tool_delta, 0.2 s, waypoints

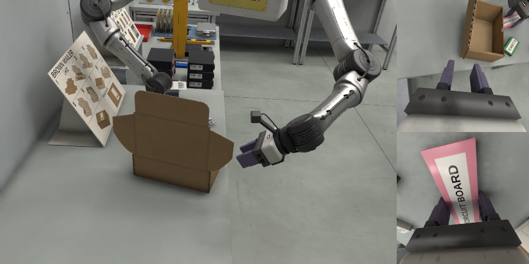R -107 747 1200, -1 100 0, -96 0 -26, 57. L 155 599 839, -75 61 24, 30 0 95, 35. Base. Camera 762, 3 53 85, 100 -5 0

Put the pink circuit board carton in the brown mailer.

R500500472500500500480 L500500500 B500500500
